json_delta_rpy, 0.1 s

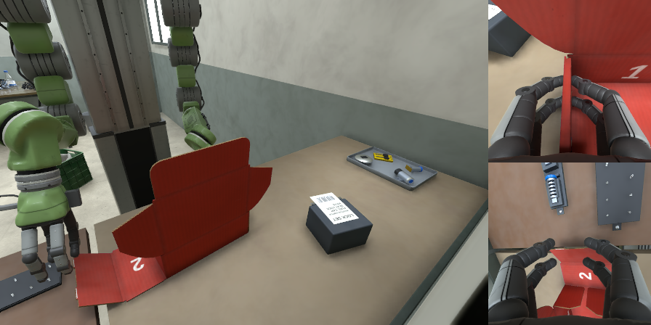R 452 -271 105, 30 -14 -94, -93 16 -32, 44, tips 18 -30 147, 18 30 146, -18 30 147, -18 -30 146. L 502 120 45, 77 2 -64, -1 -100 -5, 3, tips 19 7 145, 18 -12 144, -18 -11 144, -18 9 143. Base. Camera 886 -161 488, -69 53 -50, 61 80 1

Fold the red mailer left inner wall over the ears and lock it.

{"right": {"position": {"x": 0.2, "y": -4.3, "z": -0.4}, "rotation": {"roll": -1.1, "pitch": -0.1, "yaw": 2.6}}, "left": {"position": {"x": 0.2, "y": 0.1, "z": -2.1}, "rotation": {"roll": -0.2, "pitch": -0.6, "yaw": -0.4}, "grip": 0.00}}
